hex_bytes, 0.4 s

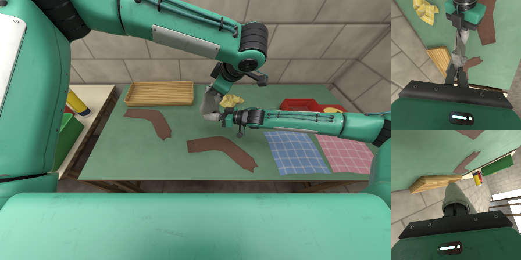R 81 499 446, -84 35 41, -49 -19 -85, 4. L 74 310 401, -21 87 45, -48 31 -82, 8. Base. Head 0 54. Camera 661, 0 81 58, 100 0 0

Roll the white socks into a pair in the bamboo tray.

8018027FB80680CC6BFF67FA82288C8008D57C7F4E800800800800800
